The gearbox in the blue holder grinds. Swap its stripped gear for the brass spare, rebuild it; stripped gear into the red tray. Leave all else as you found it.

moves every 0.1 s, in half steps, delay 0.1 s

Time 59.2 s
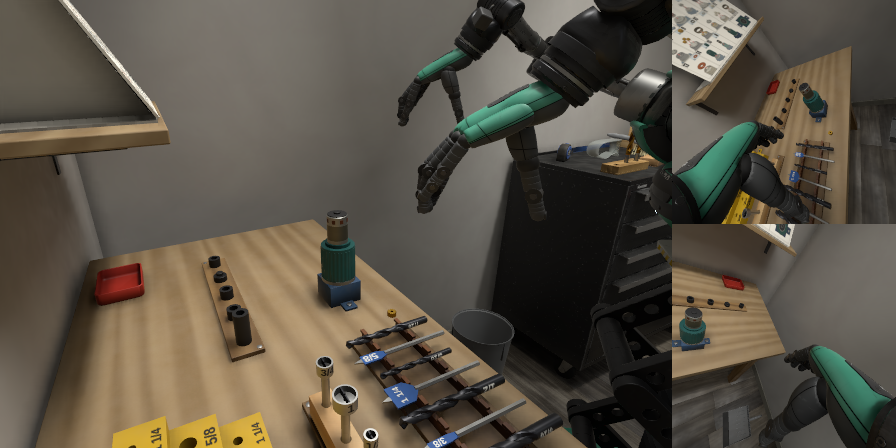C521 R543522450500600500409500542096t515488623i521606624m504606625r487607622l472604602e626496497 L535534355500600501591500459096t515512623i521394624m504394625r487393622l472396602e602508275

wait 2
Ri501500500r500489501l500498501
Ri502500500m501500500r500458494l502476507
Ri502500500m502500500r502437467l506446496
Rm502500500r503451448l507440468
Rl505463455
Rl501490465
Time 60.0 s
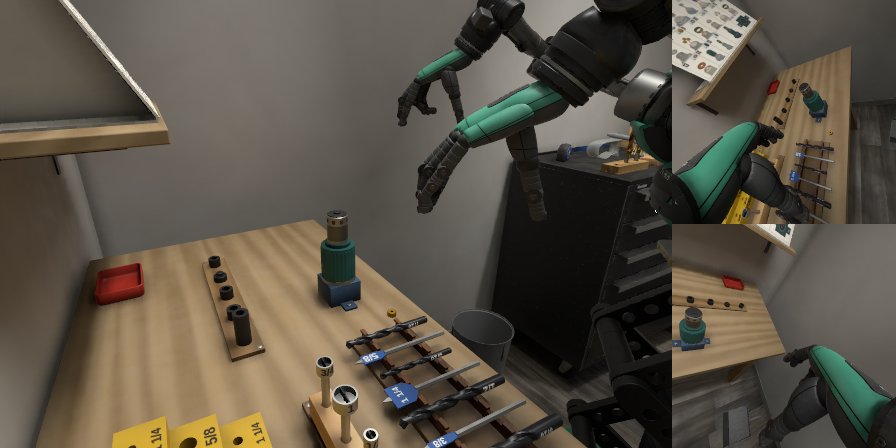C521 R543522450500600500409500542096t515488623i523605624m506606625r489543590l477549597e626496497 L535534355500600501591500459096t515512623i521394624m504394625r487393622l472396602e602507275

Rl500500486
Rr500500495l500501494
hold
R500502496496502500500
R501506490490504499500
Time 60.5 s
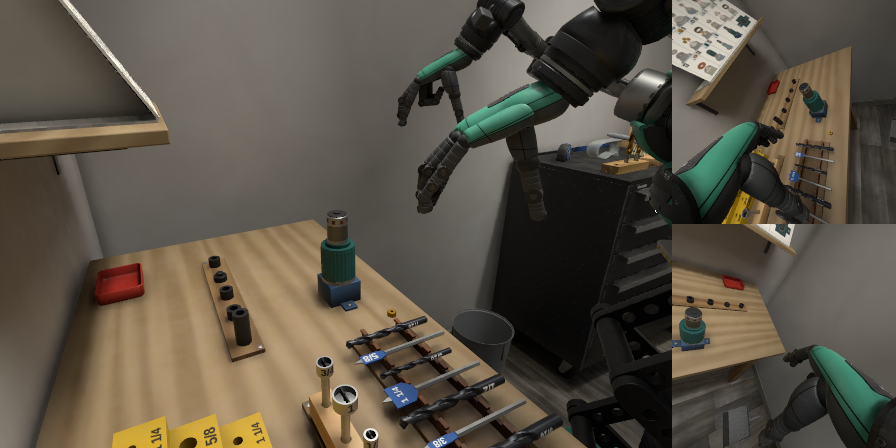C521 R543522450500600500409500542096t515488623i523606624m506606625r490540567l479539560e626496497 L535534355500600501591500459096t515512623i521394624m504394625r487393622l472396602e602508275

R501512482482506497500e502500502
R500516476474508498500e504496502
R500518468468512496500e508498505
R501518460460516495500e502504504
R503518454451520492500e504500504
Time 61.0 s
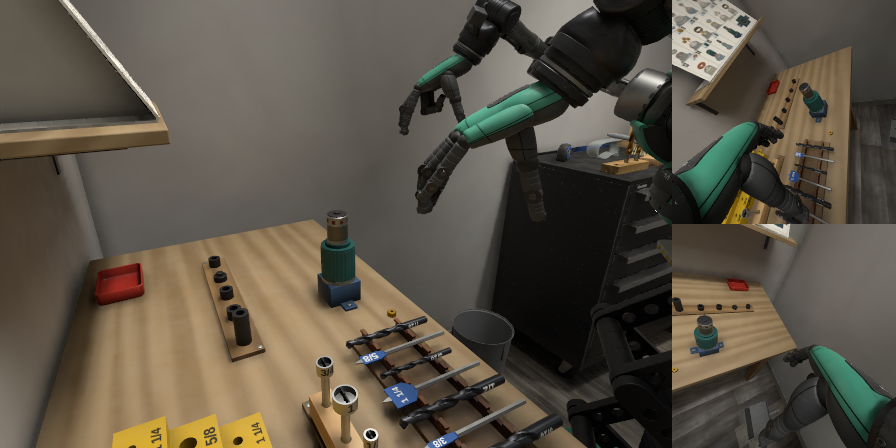C521 R543525445501598483412509546096t515488623i523606624m506606625r490540566l479539560e627496497 L535535355500600501591500459096t515512623i521394624m504394625r487393622l472396602e602508275

R502516448445524490500e504500504
R503512440439530487500e506502506
R503504434431536483500e509502507
R501492430422540480500e511498507
R499480428416546474500e511498507
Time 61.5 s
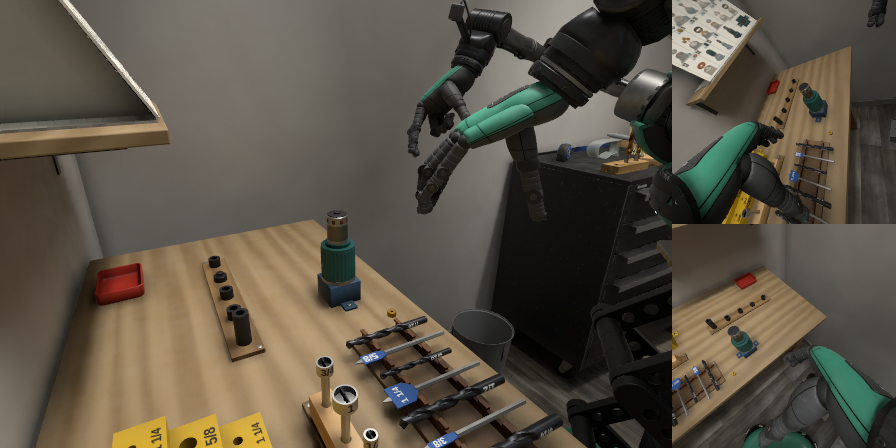C521 R543528429500578437426542553096t515488623i523606624m506606625r490540566l479539560e628496498 L535535355500600501591500459096t515512623i521394624m504394625r487393622l472396602e602508275

R497468428411550469500e508498505
R491454431405554461500e508498505
R485440437400558455500e508494503
R478432450394562448500e512488503
R473428466391566440500e512488503
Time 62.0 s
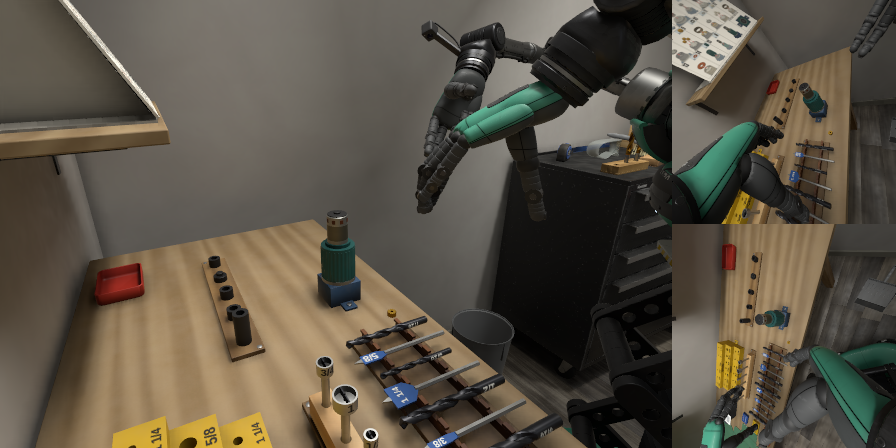C521 R540516410475514404466591523096t515488623i523606624m506606625r490540566l479539560e630495499 L535535355500600501591500459096t515512623i521394624m504394625r487393622l472396602e602507275

R465430487389566434500e510492503
R460438507387566432500e510490501
R456454527386566430500e510490501
R457472545386566428500 L500498500
R460490559386566430500
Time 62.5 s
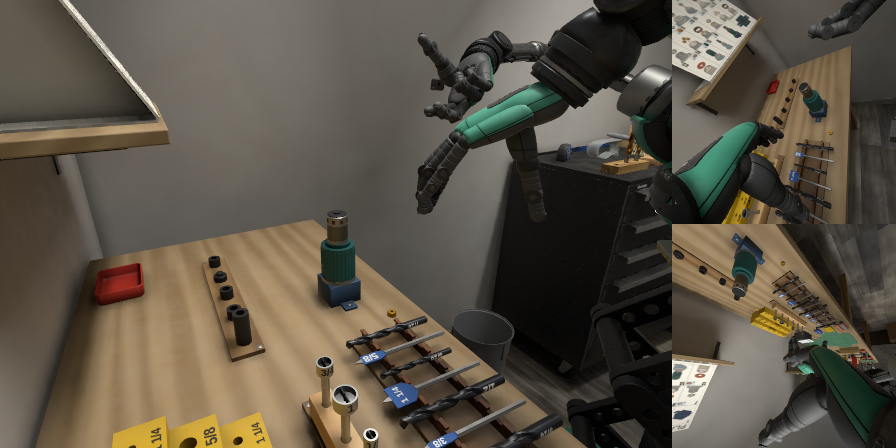C521 R529499409420467450507578437096t515488623i523606624m506606625r490540566l479539560e632492499 L535535355500600501591500459096t515512623i521394624m504394625r487393622l472396602e602508275

R469508571387568432500
R480524580389572436500
R492540585391574442500e514480497
R507552590394578446500e514478495
R521558593392582452500e516476495
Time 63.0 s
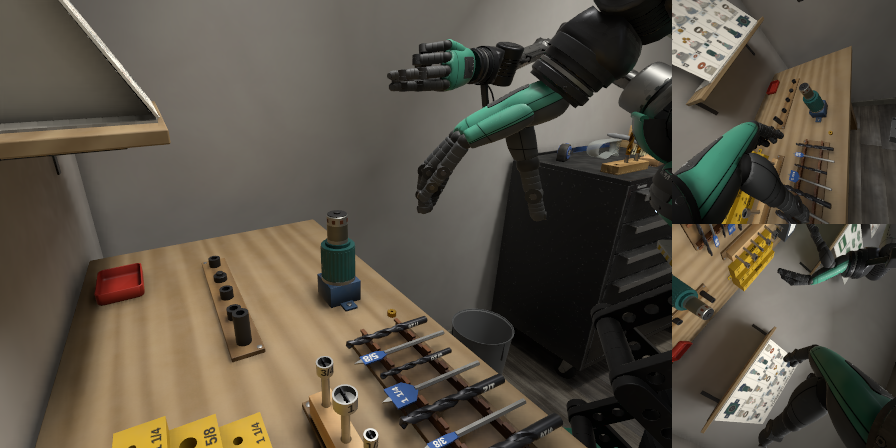C521 R521503430403510524475491404096t515488623i523606624m506606625r490540566l479539560e635488499 L535534355500600501591500459096t515512623i521394624m504394625r487393622l472396602e602508275

R535562594393586458500e514480495
R545560589397588466500e516480497
R554556582406588473500e516484499
R560552574412588479500e514486497
R565546565421588484500e514488499
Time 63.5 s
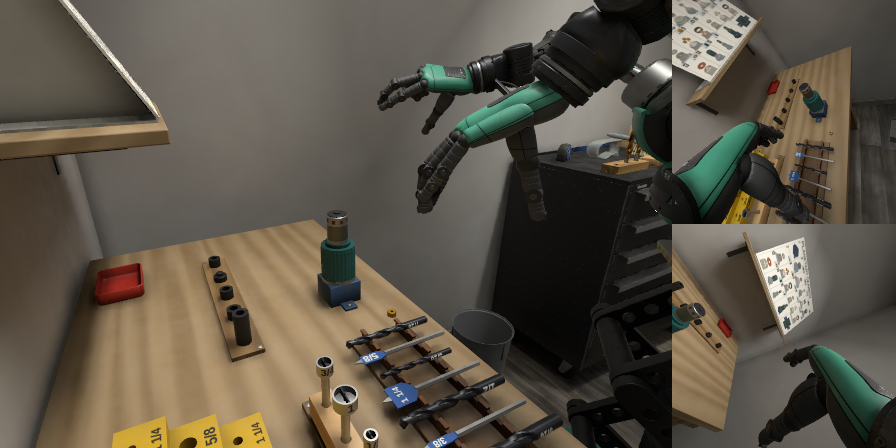C521 R532521454445573541416449479096t515488623i523606624m506606625r490540566l479539560e639484498 L535534355500600501591500459096t515512623i521394624m504394625r487393622l472396602e602508275

R567540557431586487500e512488497
R568536547439584491500e510488497
R569530541447580492500e510490497
R569524535457576493500e510492499
R566520529465572495500e508494499
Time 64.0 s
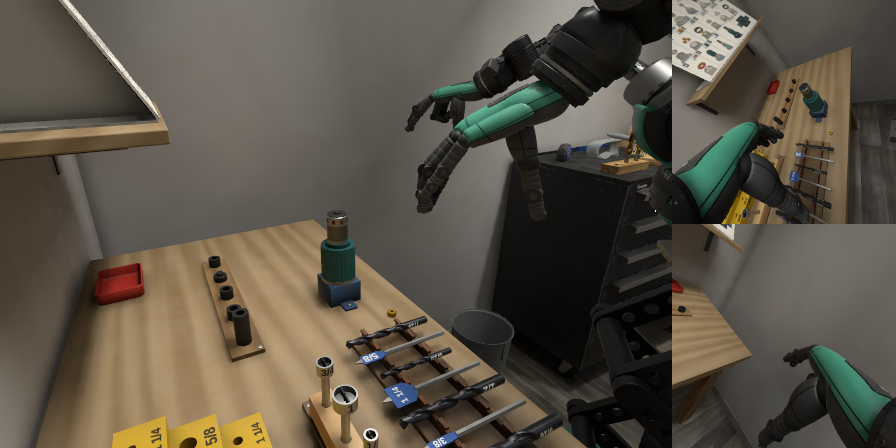C521 R550533467476596516431471566096t515488623i523606624m506606625r490540566l479539560e643481499 L535534355500600501591500459096t515512623i521394624m504394625r487393622l472396602e602508275

R562514523472566496500e506494498
R558510518478560496500e506494500
R553506514482554495500e504496500
R549504510488546495500e504496498
R543502509492540495500e504496498
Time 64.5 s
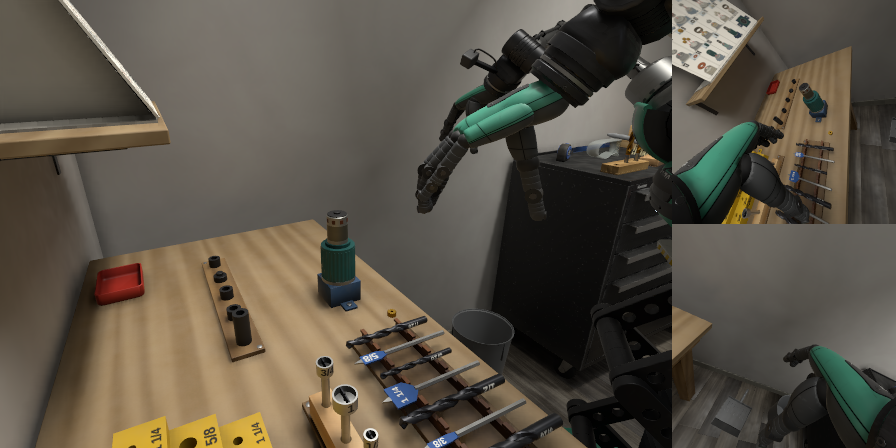C521 R566537472484599503478494597096t515488623i523606624m506606625r490540566l479539560e645480499 L535534355500600501591500459096t515512623i521394624m504394625r487393622l472396602e602507275

R535500507494532496500
R524498504496524496500
R518500503496516496500
R510500501498510498500
R504500502
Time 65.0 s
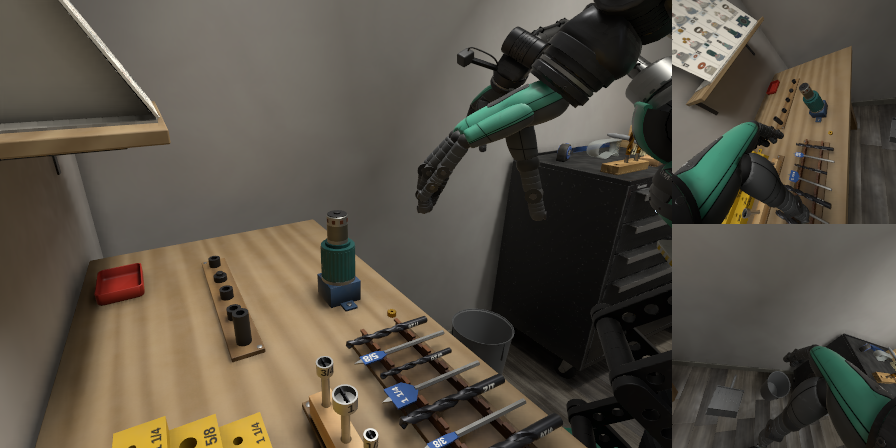C521 R575537473488599501504500600096t515488623i523606624m506606625r490540566l479539560e646480499 L535534355500600501591500459096t515512623i521394624m504394625r487393622l472396602e602508275

hold
hold
R500496500t500505501i500492501m500495500
Rt500510501i500486501m500489500
R502496498t500511501i500487500m500488500
Rt500506500i501496500m500489500
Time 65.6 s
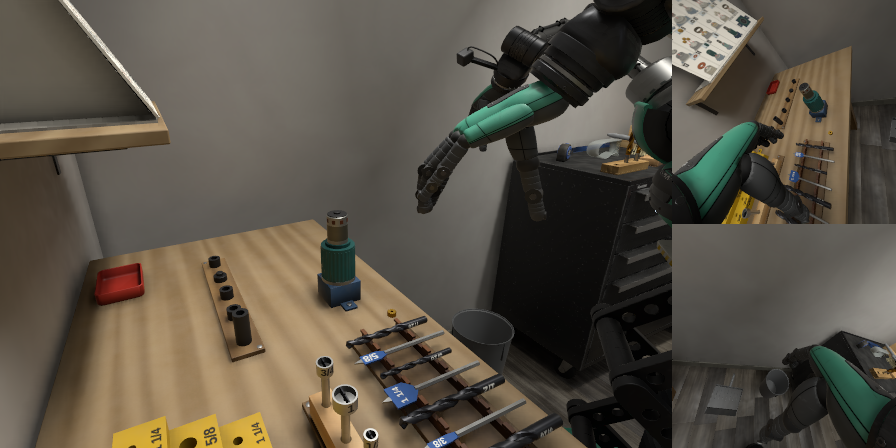C521 R575537474488599501506500600091t515493624i523597626m506601625r490540566l479539560e646480499 L535534355500600501591500459096t515512623i521394624m504394625r487393622l472396602e602508275

R500498500t500505500i501498500m500495500
Rt500505500i500496500
Rt500519500i499489500m500493499r500501498l500500498
Rt500506500i500498500m500497500r500500499l501500500 B501500502
Rt500497500i500503500m500501500r500500501 B504498510
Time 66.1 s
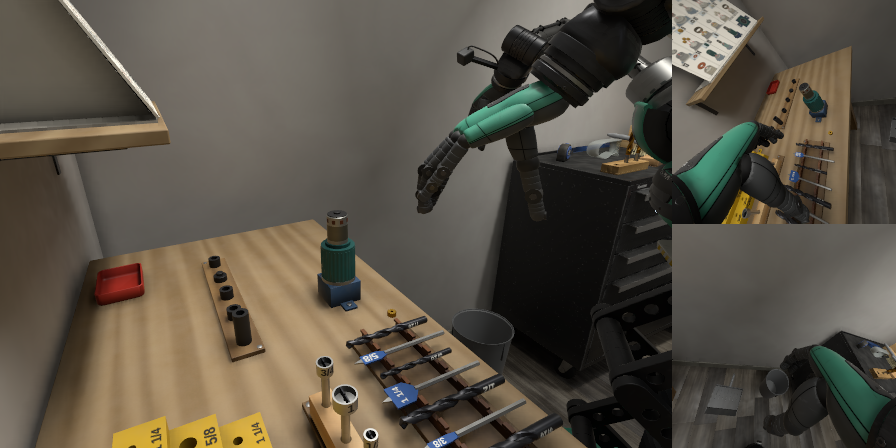C521 R575537474488599501506500600067t515506625i523586625m506590625r490540566l478539559e647480499 L535534355500600501591500459096t515512623i521394624m504394625r487393622l472396602e602508275

Rr500500501l500500501 B508496521
Ri500503500m500502500 B513494533
B517493543
B521491553
B524490561
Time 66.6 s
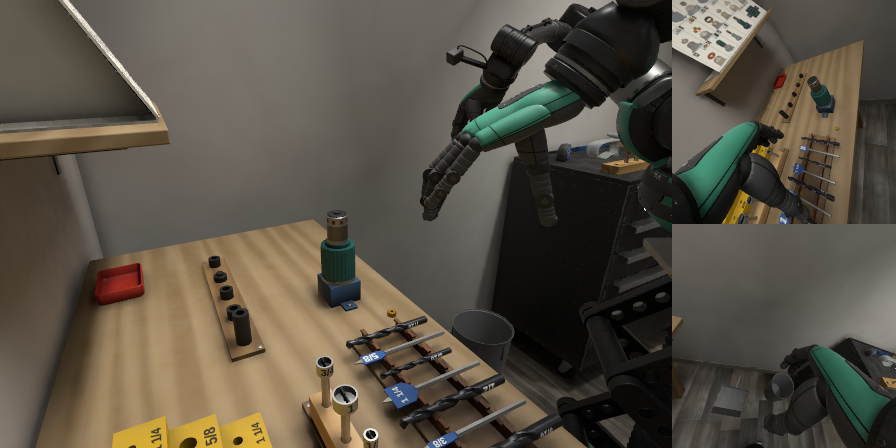C521 R565537470488599500497500600071t515504625i524590625m506590625r490540566l479539560e634480501 L535534349500600501594500467096t515512623i521394624m504394625r487393622l472396602e608508274

B527489569
B530489576
B532488581
B534487584
B534487585
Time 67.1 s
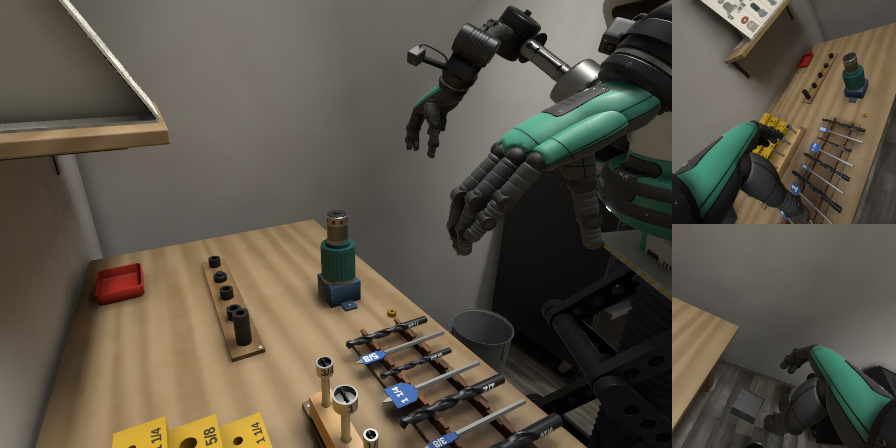C521 R537537455488599497473500596071t515504625i524590625m506590625r490540566l478539560e596480502 L538534330500600501600500491096t515512623i521394624m504394625r487393622l472396602e627508276

B534487586
B533488584
B532488581
B530488576
B528489570
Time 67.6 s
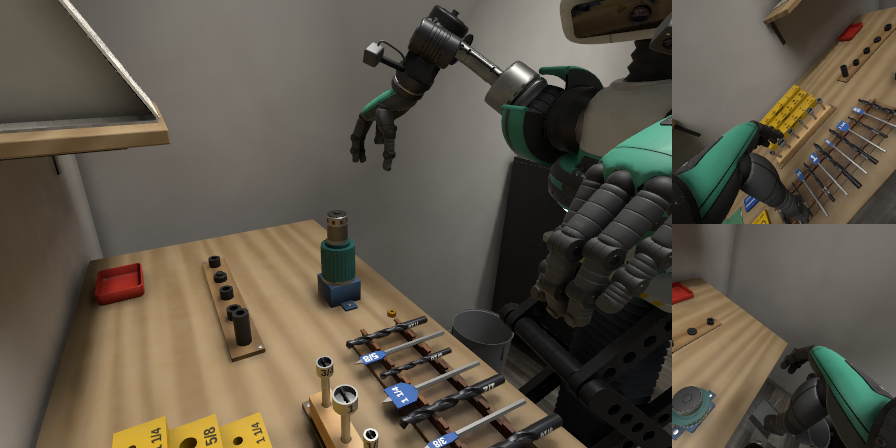C521 R509537429490599493446500584071t515504625i524590625m506590625r490540566l478539560e552480491 L546534309500600501598500520096t515512623i521394624m504394625r487393622l472396602e647508283

B525490562
B521491554
B517492544
B513494534
B509497522
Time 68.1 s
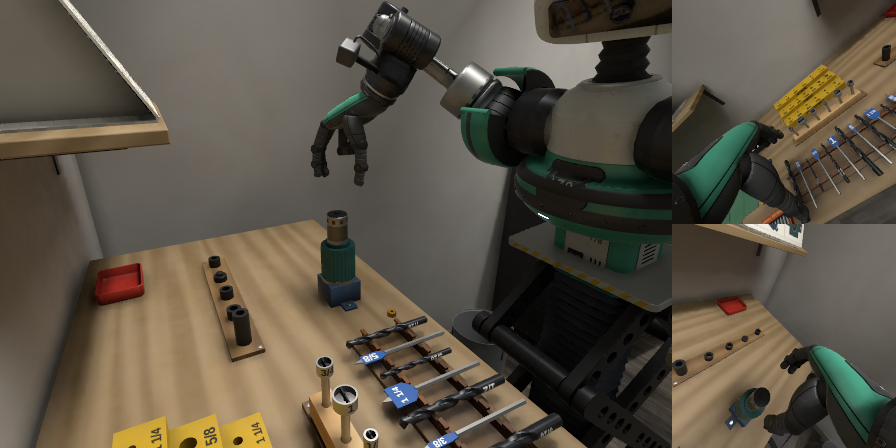C521 R494537405492599491430500571071t515504625i524590625m506590625r490540566l478539560e523480475 L556535296500600501591500540096t515512623i521394624m504394625r487393622l472396602e660508293

B504499511
hold
hold
hold
hold
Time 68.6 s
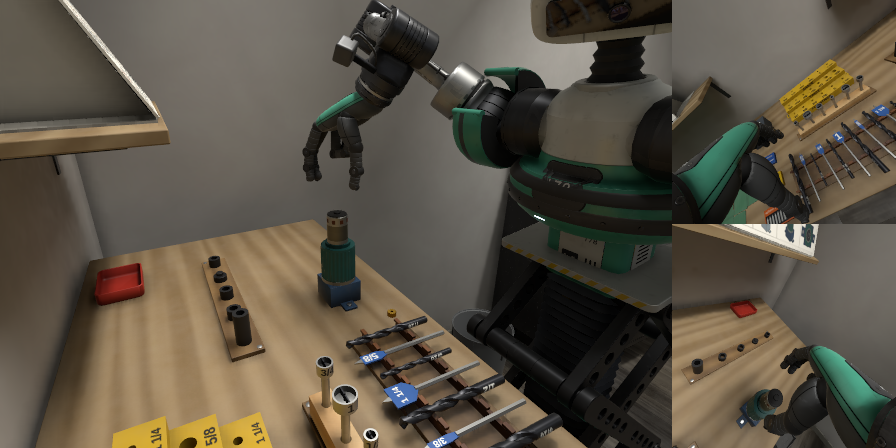C521 R493537400492599491427500568071t515504625i524590625m506590625r490540566l478539560e518480471 L558534294499600501590500544096t515512623i521394624m504394625r487393622l472396602e663508294

hold
hold
hold
hold
R503514510500502500500
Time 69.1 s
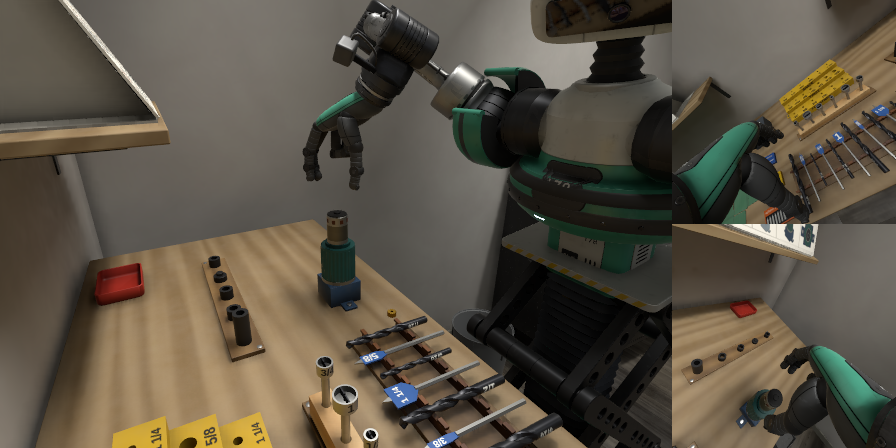C521 R493537400492599491427500568071t515504625i524590625m506590625r490540566l478539560e518480471 L558534294499600501590500544096t515512623i521394624m504394625r487393622l472396602e663508294

R505534518
R506556524500504500500
R506570524
R503578516
R503582508e483522491
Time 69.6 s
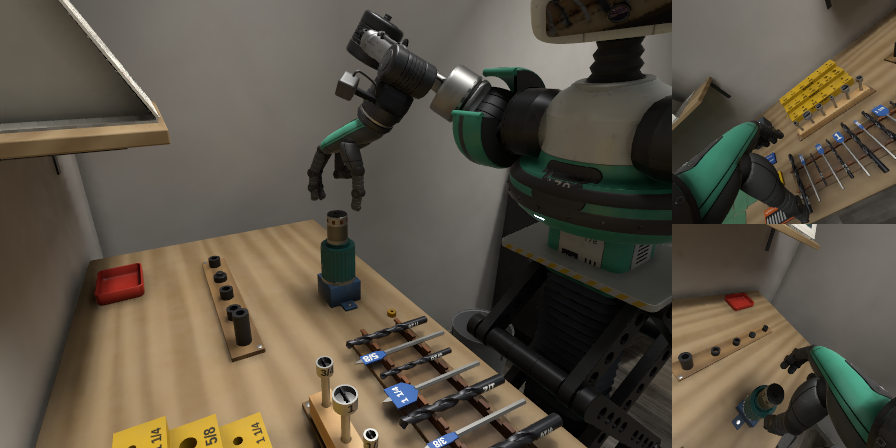C521 R494549405491599491428500570071t515504625i524590625m506590625r490540566l478539560e517484474 L558534294499600501590500544096t515512623i521394624m504394625r487393622l472396602e663508294

R502582502e483522483
R502576500e485518481
R500558500
R500536500
R500516502
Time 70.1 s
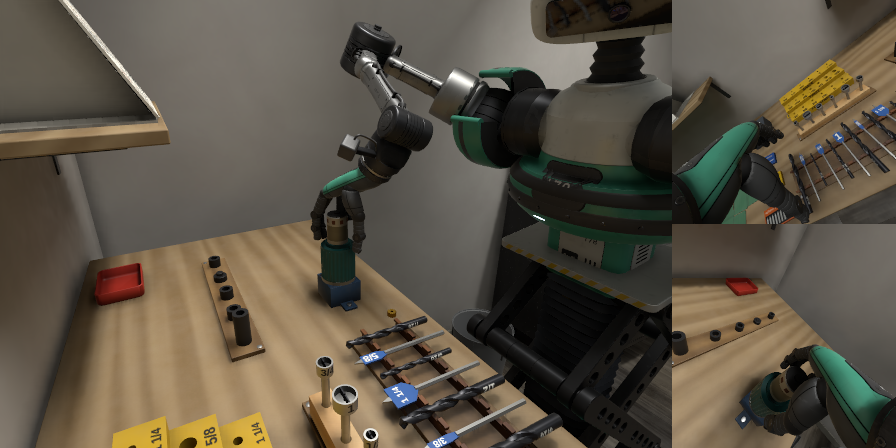C521 R494567405491599491428500570071t515504625i524590625m506590625r490540566l478539560e512489471 L558534294499600501590500544096t515512623i521394624m504394625r487393622l472396602e663508294

hold
R500498500
Rt500502500i500497500m500497500
Rt500508500i500492500m500492500
R500500500t500512500i500488500m500488500
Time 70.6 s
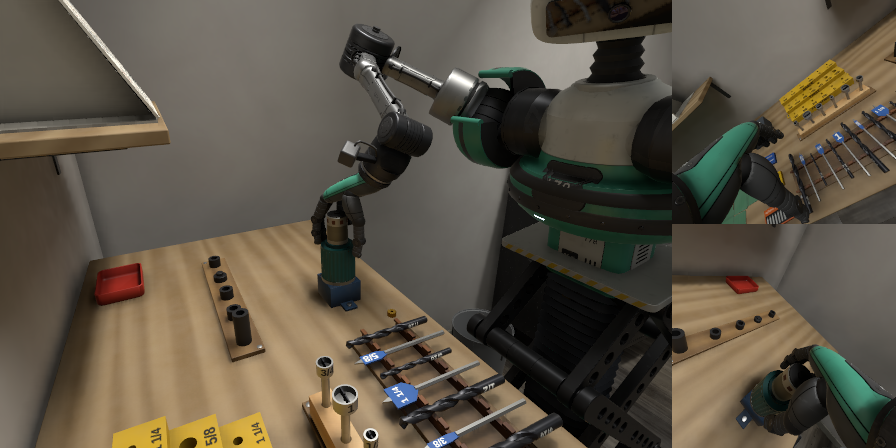C521 R494568405491599491428500570068t515505625i524588625m506588625r490540566l478539560e512490470 L558534294499600501590500544096t515512623i521394624m504394625r487393622l472396602e663508294

Rt500511500i500489500m500489500
Rt500498500i500501500m500499500
Rt501518498i499492499m500492498r500500499l500500499
Rt503539491i498482497m500483495r500500497l501500497
Rt505553481i498473494m499475492
Rr500500497l501501497
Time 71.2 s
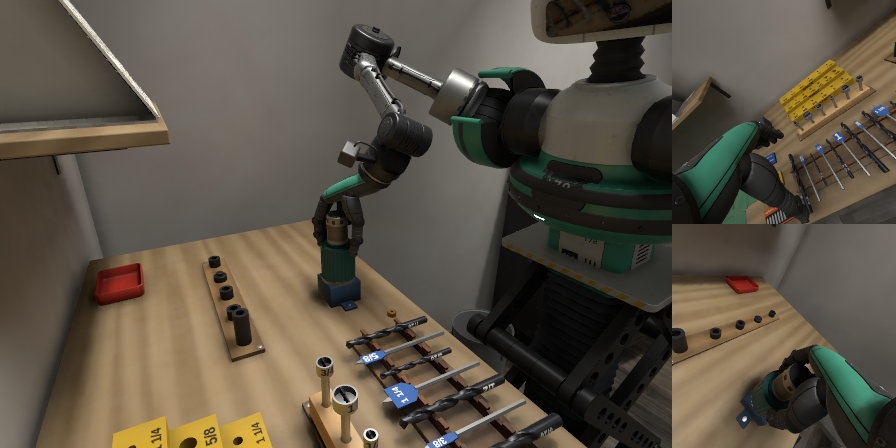C521 R494568405491599491428500570053t516512625i524581625m506581625r490540564l479539558e512490470 L558534294499600501590500544096t515512623i521394624m504394625r487393622l472396602e663508294

Rt505552480i497470493m500472491r500500497
Rm500472491r500500497l500500498
Rt504548482i497472494m500474492r500500497l500500498
Rt503543486i498476495m500478493r500500497l500500498
Rt501536491i499481497m500482496l500501498
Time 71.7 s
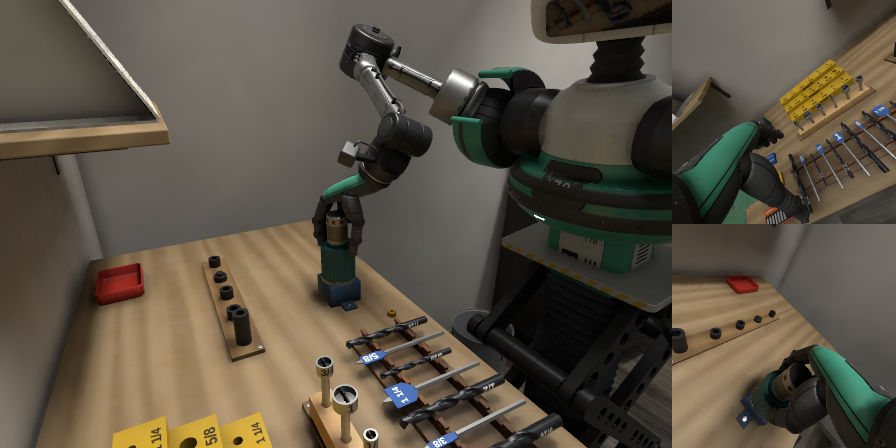C521 R494568405491599491428500570053t516513625i524580625m506580625r490540560l479540554e512490470 L558534294499600501590500544096t515512623i521394624m504394625r487393622l472396602e663508294

R500498500500476500500t500528495i499485498m500486497r500501497l500501498
R498500500500432500500t500525495i498486498m500487497l500501498
R498500502498396500500t500523496i499487498m500488497e525546616
R500500500498380500500t499527495i499485498m500487497r499501499l500501499e535584642
R500498498498380500500t500539490i499479496m500481495r499502500e549600639
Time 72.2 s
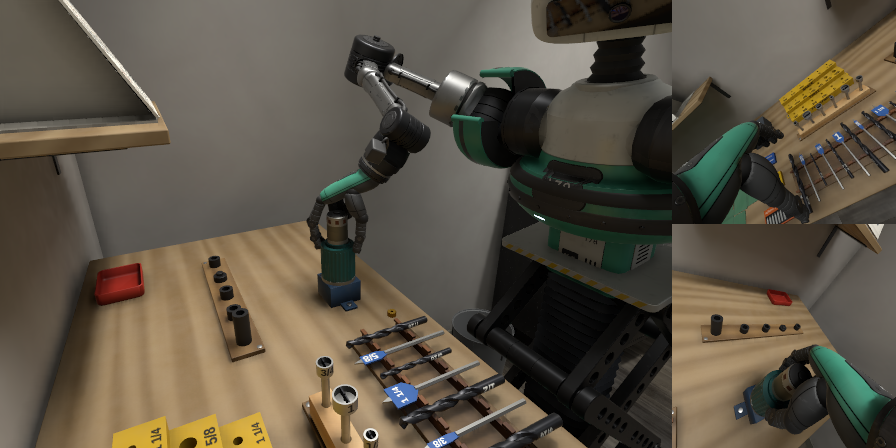C521 R494568406497599488404500528054t517512624i524581625m506580625r491541557l478541551e514494482 L558534294499600501590500544096t515512623i521394624m504394625r487393622l472396602e663508294

R500498498500382500500t503551482i498472494m500474492
R502498498500388500500t505553480i497471493m500473491r500501500
R502498500498396500500t506553479i497471493m499472491
R502498500498402498500t506551481i497472493m499473491
R500498500498404498500t505546484i497474494m499475492
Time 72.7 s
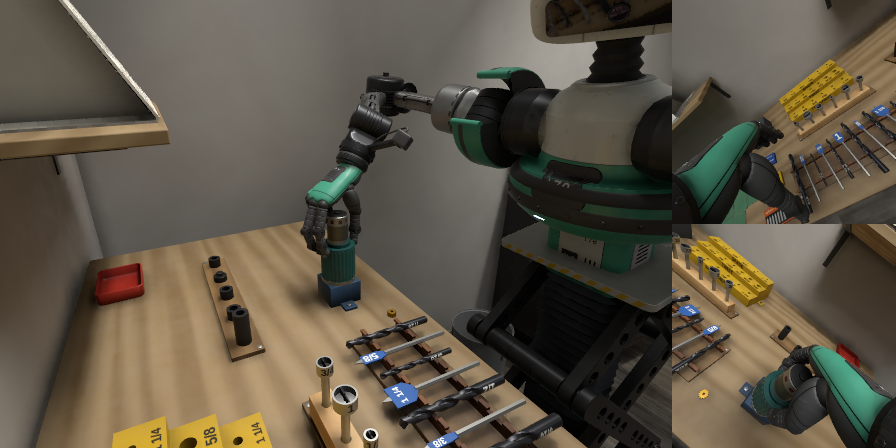C521 R494568405507599491423500436052t514513624i525580625m506581625r490543556l478542551e526513508 L558534294499600501590500544096t515512623i521394624m504394625r487393622l472396602e663508294

R500498498498404498500t505540488i497478495m500478494r500501499
R500498498498402498500t504533492i498481497m500482496
R500498498498400498500t503527495i498484498m500485497e463502463 Le500500500
R502498498498396498500t502525496i498486498m500486497
R502498498500390500500t502523496i498486498
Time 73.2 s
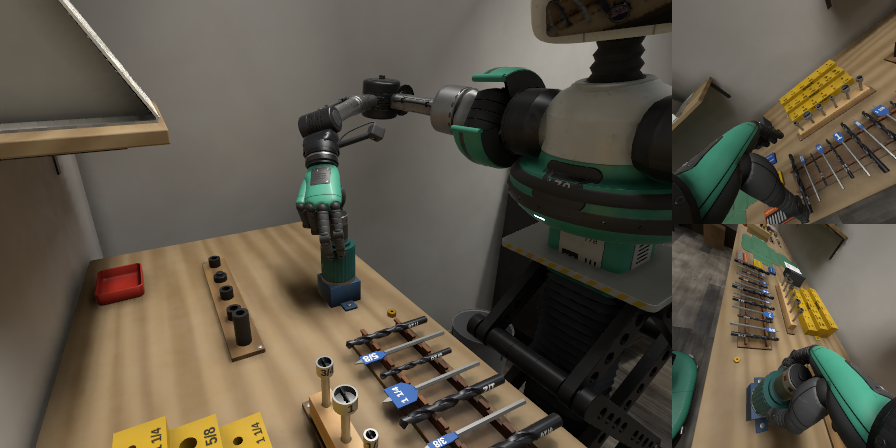C521 R493568405512599500497500400053t515512624i524580626m506581625r490543556l478542551e524514506 L558534294499600501590500544096t515512623i521394624m504394625r487393622l472396602e663508294

R502498498500382500500t502527495i499484498m500485497
R504498498500380500500t503538490i498479496m500479494e438488400
R504498498500380498500t505550482i497472493m500473491
R504498500500380500500t506554479i497471492m500472490
R504498500500380500500i498471493e466490400
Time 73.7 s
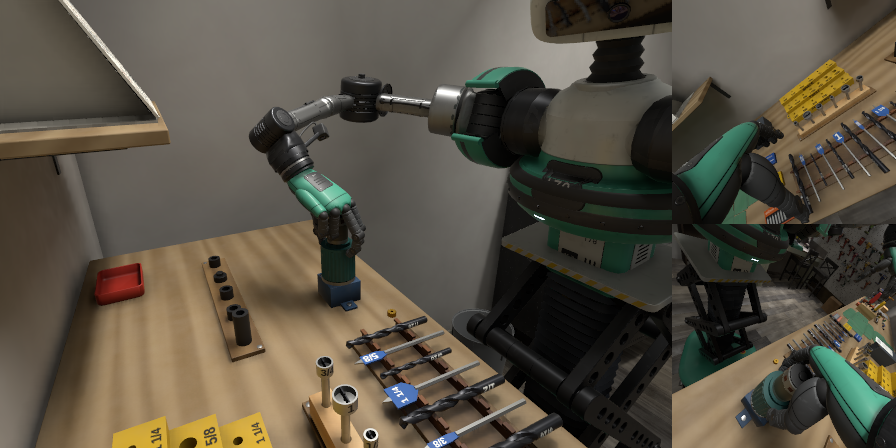C521 R494568405507599510583500444052t515512624i523579625m506580625r490543556l478542551e510513485 L558534294500600501590500544096t515512623i521394624m504394625r487393622l472396602e663507294

R502498500500380500500t505552481i498472493m500473491e477478403
R502498500500380500500t504547485i497475495m499476493
R504498502500380500500t503539489i497479496m499480494e492474424
R502498502500392502500t502526495i498486498m500487497e501452440
R502498502502430502500t500508499i500496499m501496499
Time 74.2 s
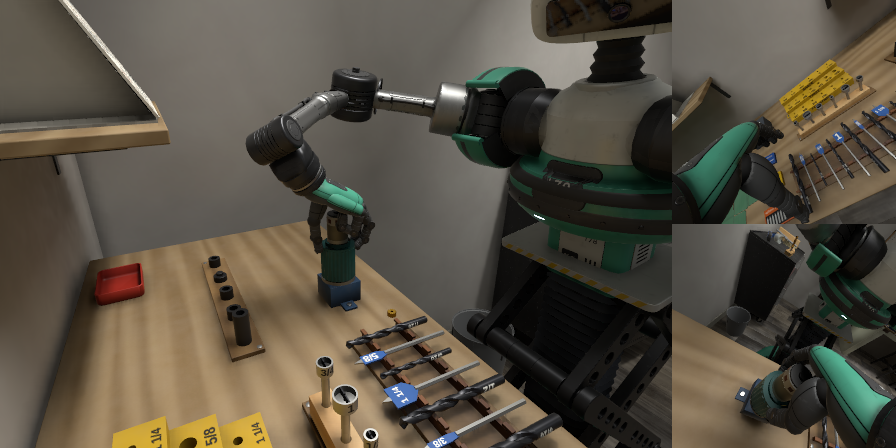C521 R494568405495599510590500544053t516512625i524580626m506580625r490543556l478542551e504510463 L558534294500600501590500544096t515512623i521394624m504394625r487393622l472396602e663508294

Rt499500500i501500500m501500500e505476484
Rt499500500i501501500m500501500
R498498502500512500500t499499500i500502500m500502500
R498502500500552500500t500499500i500502500m500502500
R498500498500592500500t500495500i500505500m500506500r500499502l500499501e501512542
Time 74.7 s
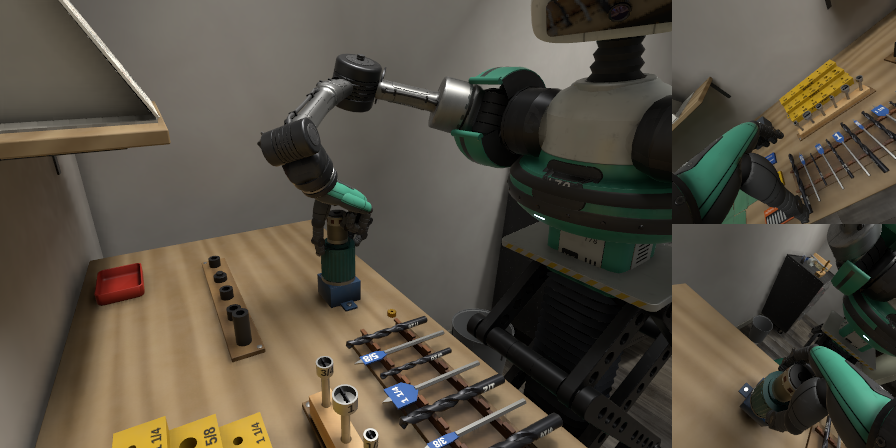C521 R494568405493599510582500557058t515509624i525582625m506582626r490543556l478542551e505504458 L558534294499600501590500544096t515512623i521394624m504394625r487393622l472396602e663507294

R496500500500616500500t500493500i499508500m500509500r500498504l500498504
R498498502500620500500t500496500i499505500m500505500r500496505l501497504e510504577
R498500502500620500500t500500499i499501500m500501500r500498506l501499505
R500498502498620500500t500502500m500497500r500500504e529504598
R498498502498620500500t500502500r500501503l500500503
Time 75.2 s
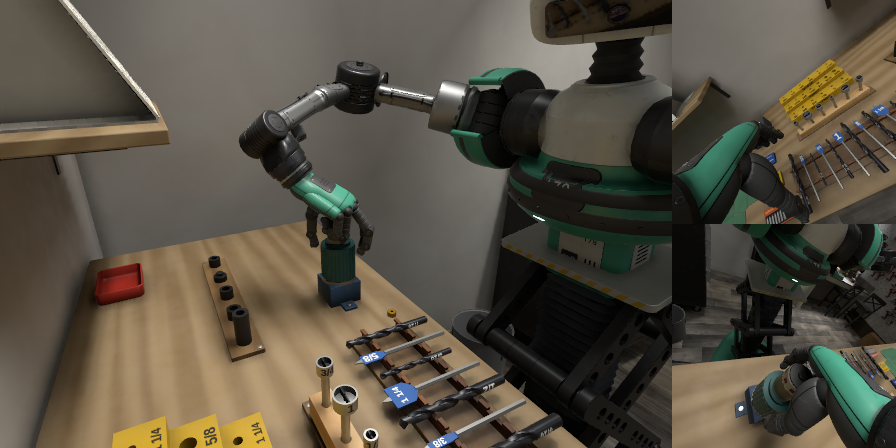C521 R494568405504599512593500463069t515505624i524588626m507589626r490540562l479539556e507506473 L558535294500600501590500544096t515512623i521394624m504394625r487393622l472396602e663508294

R500498502498622500500i500499500r500500502
R500500504500622500500r500500502l500500502
R500498502500618500500
R502498502498610500500
R502498502498604502500
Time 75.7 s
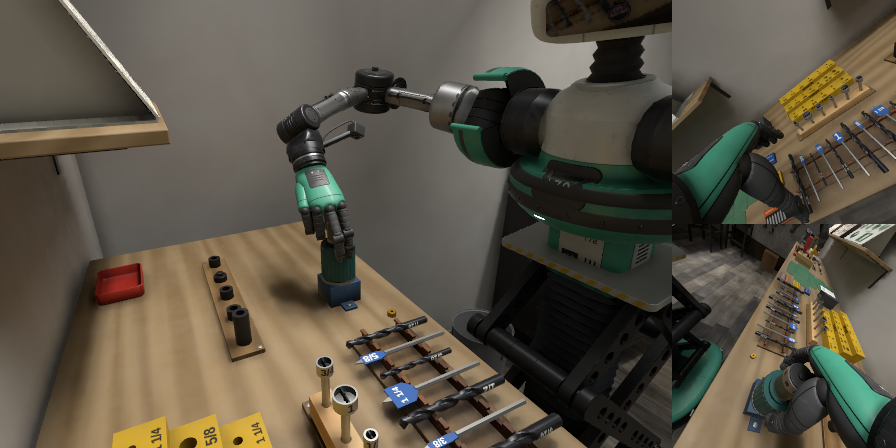C521 R493568405512599503515501401067t515506624i524587626m506587626r490541565l478539559e518509498 L558534294499600501590500544096t515512623i521394624m504394625r487393622l472396602e663508294

R502498502500598502500
R504498500500594500500e529524534
R504500500500592500500
R500502500500594500500e500514502 Le500500500
R498498500500596500500
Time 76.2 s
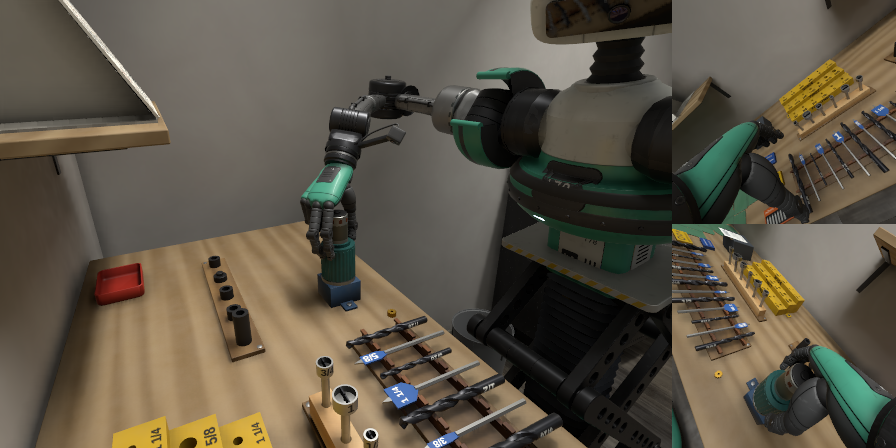C521 R494568406510599493437501423067t515506624i524587626m506587626r490541566l478539559e528515510 L558534294500600501590500544096t515512623i521394624m504394625r487393622l472396602e663508294

R500500500500602500500e461492465
R500498500500610502500
R500500500502618502500
R500498498502620500500t500501500e427446381
R502500498502622500500t500507500i500494500m500495500
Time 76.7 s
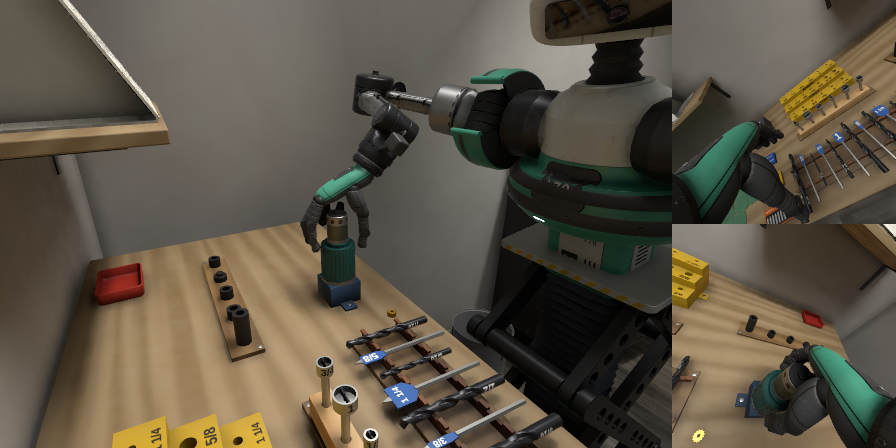C521 R494568405499599487400500505066t515506624i524587626m507587626r490541566l478539559e518512499 L558534294499600501590500544096t515512623i521394624m504394625r487393622l472396602e662508294

R502500500504620500500t500505500i500490500e448462370
R502500500504592500500t500505500i500496500m500495500e468472400
R502500500504546500500t500504500i500501500m500495500
Rt501512499i499494499m500494498
Rt502532494i498483498m499484496r500500498l501500498
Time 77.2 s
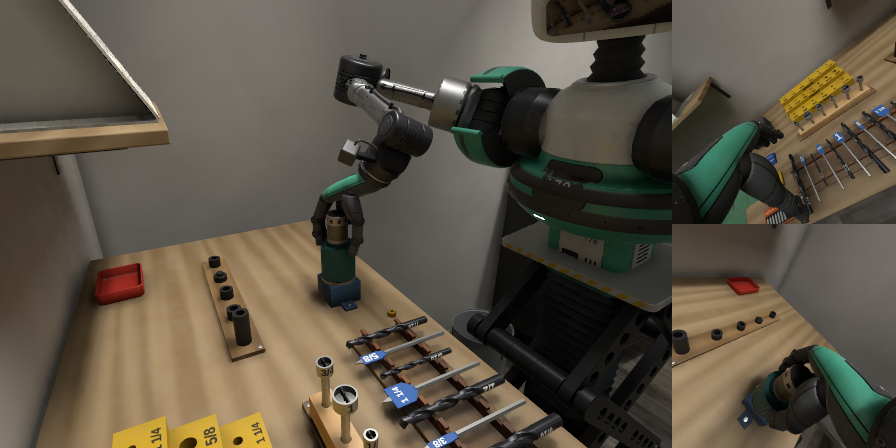C521 R494568405491599491428500570056t515511624i524583626m507583626r490541566l478539559e508503474 L558535294500600501590500544096t515512623i521394624m504394625r487393622l472396602e663507294

Rt504548484i497473494m499475492r500500497
R500498502500490500500l501500497
R500498502500450498500t502542487i498478496m499479494r500500497
R500500504500410498500t501537490i499480497m500481495r500500497l500500498
R500500504500386500500t501533492i499483498m500484496r500500497l500500498e549524619
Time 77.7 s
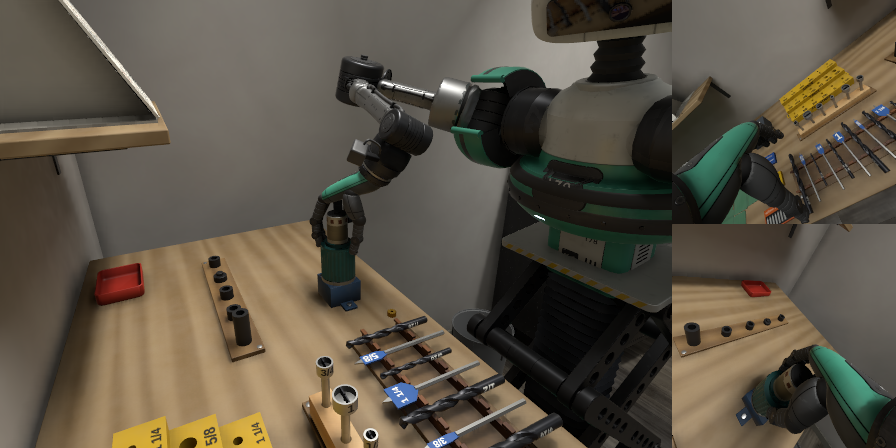C521 R494568405494599489415501553052t516514624i524581625m506582625r490541562l479539556e509504477 L558535294499600501590500544096t515512623i521394624m504394625r487393622l472396602e663507294

R500500502500380500500t500526495i499487498m500487497r500500497l500501498
R500500500500382500500t499519497i499490499m500490498l500501498
R500498500498384500500t498512498i499493499m500493499r500501497l500501498
R500498500498390500500t498511499l500501498
R500500500498396500500t500518497i499489499m500489498
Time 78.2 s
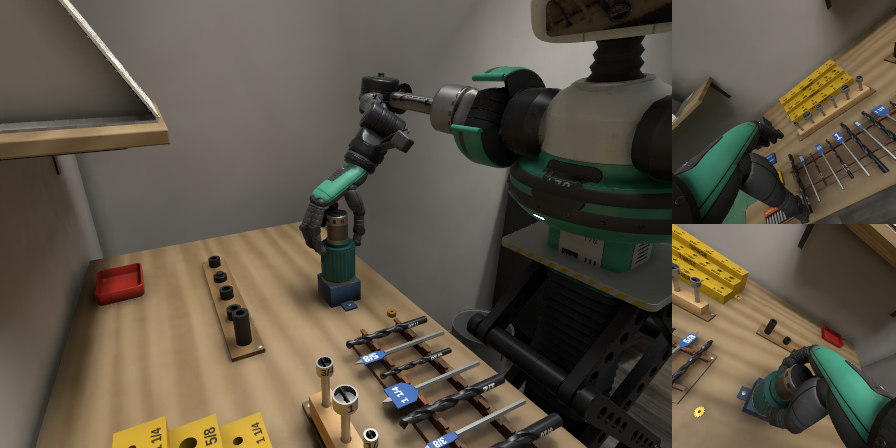C521 R494568405506599490410501457054t515513624i524581625m506583625r490541558l479541553e523513504 L558534294499600501590500544096t515512623i521394624m504394625r487393622l472396602e663507294

R498500500498400500500t501526495i499485498m500486497r499501499l500501499
R498498500496402500500t501527495
R498498498498404498500t502529494i498483498m500483497r499501499e483492485
R498498498498402498500r500501499
R498498498498398498500
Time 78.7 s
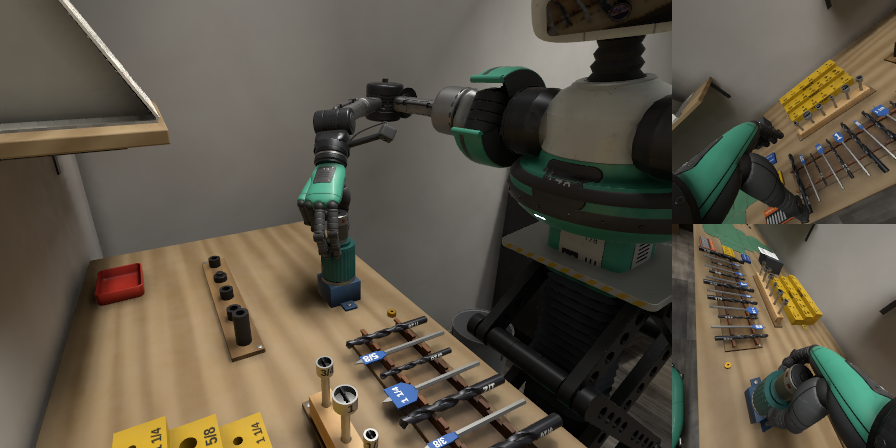C521 R494568405511599498474501403053t514513624i524580625m507582625r490542556l478542551e526516508 L558534294499600501590500544096t515512623i521394624m504394625r487393622l472396602e663507294

R500498498498390498500
R500498496500384500500
R500498496500380500500e437494405
R502498498500380498500
R502498498500380498500e452490395
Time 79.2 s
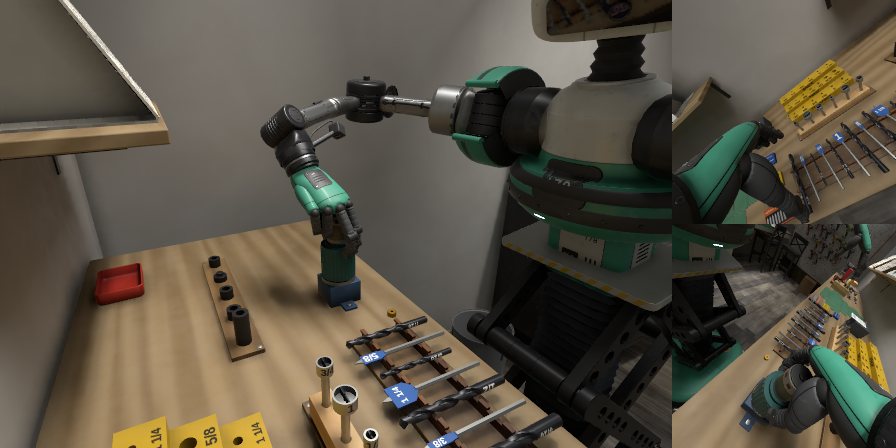C521 R494568405508599508565501424053t515513624i524580625m507581626r490543556l478542551e513514492 L558535294499600501590500544096t515512623i521394624m504394625r487393622l472396602e663507294

R502498498500380498500
R502498498500380500500e472482400
R504498498500380500500
R504498498502380502500e490474421
R504498500502384500500t500525495i499487498m499487497e499456432
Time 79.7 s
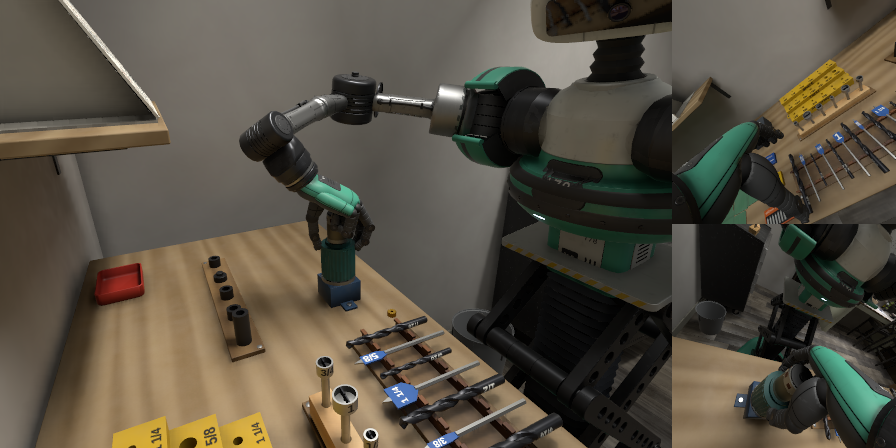C521 R494568405498599511598500518053t516512624i524580626m507581626r490543556l478542551e504512468 L558534294499600501590500544096t515512623i521394624m504394625r487393622l472396602e663507294

R502498500502416500500t499511499i500495500m500495499e505454456
R502498500502460500500t499500500i500501500m500501500
Rt500499500i500501500m500501500
R500500500500504500500t499499500i499502500m500502500
R500500500500540500500t499499500i500502500m500502500e501500514
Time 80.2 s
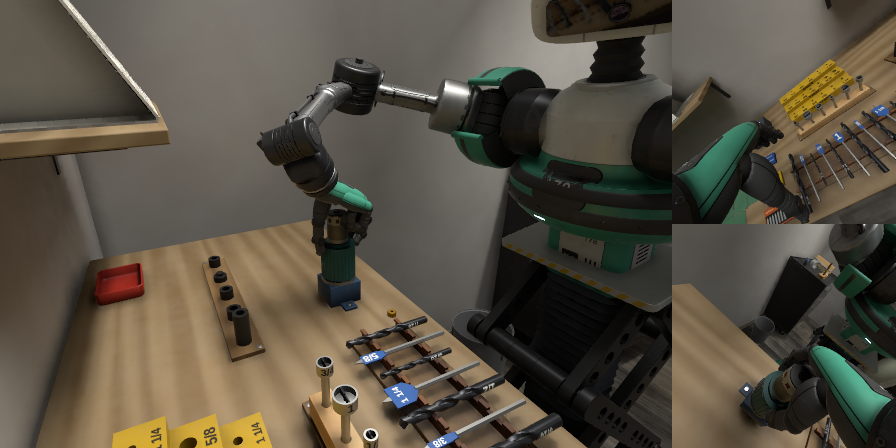C521 R494567405493599509579500561057t516510625i524582626m506583626r490543556l478542551e505505459 L558534294499600501590500544096t515512623i521394624m504394625r487393622l472396602e663508294

R500500498500582500500t499496500i500504500m500505500r500500501
R498498500500610500500t500494500i500506500r500497503l500500503e504508554
R496498502500620500500t500496500i500504500r500498506l501498505
R496498502500622500500t500499500r500499504l500499503e516502585
R498500502500620500500t500501500r500500503l501498504
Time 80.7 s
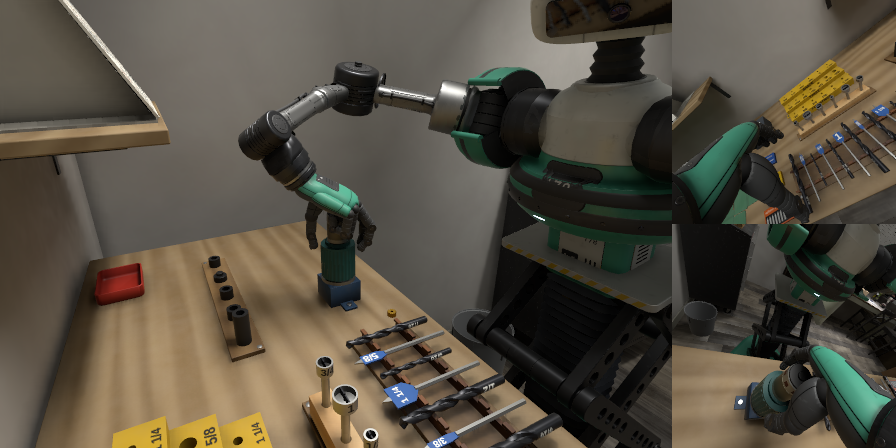C521 R494567405501599512599500488068t515505625i524588626m507588626r490540560l478541555e505507468 L558534294499600501590500544096t515512623i521394624m504394625r487393622l472396602e663508294

R500498502500620500500r500500502
R500500502498620500500t500501500r500500502l501499503e548506607
R498498502498620500500r500500502l500500502
R500498502498620500500r500500502
R500498502500614500500r500500502l500500501
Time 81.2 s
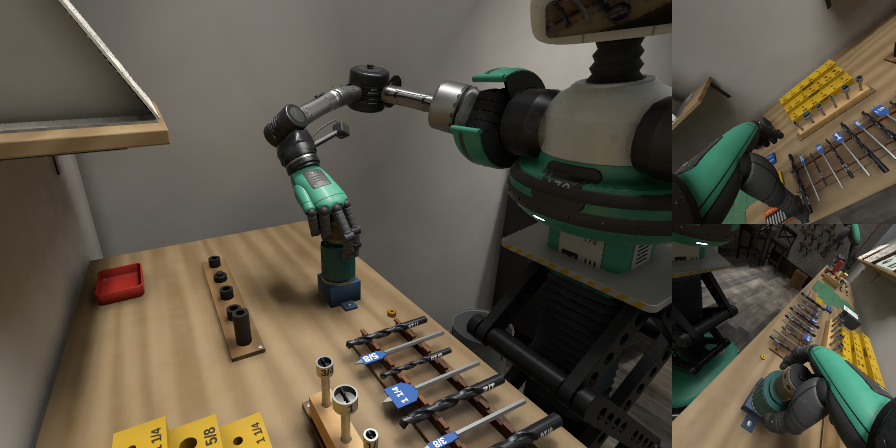C521 R494568405511599506540501408067t515506625i524588626m507588626r490540564l479539559e515508492 L558534294499600501590500544096t515512623i521394624m504394625r487393622l472396602e663508294

R502500502500606502500r500500502e555514568
R502500502500598502500
R504498500498594500500e533526538
R502500500498592500500
R500500502500594500500e505520510
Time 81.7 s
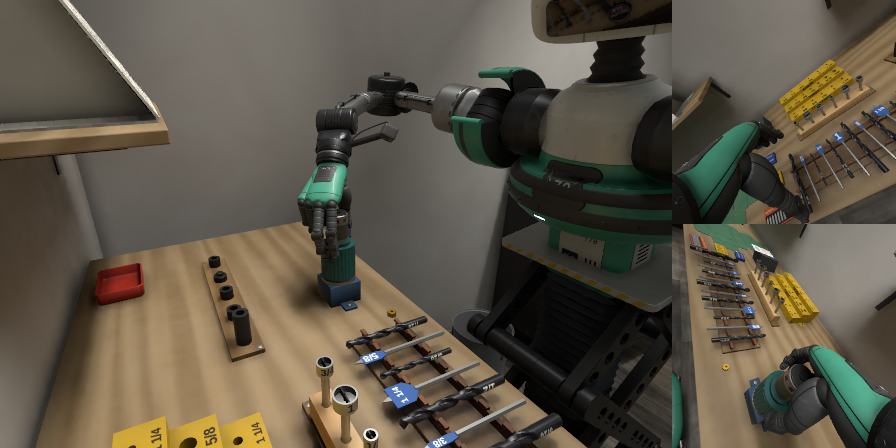C521 R494568405511599495454500411067t515506625i524588626m506588626r490540566l479539559e527513508 L558535294499600501590500544096t515512623i521394624m504394625r487393622l472396602e663508294

R500498500500596500500
R500500500500600500500e468500470 Le500500500
R500498500502608502500
R502500500502616500500
R502500500502620500500
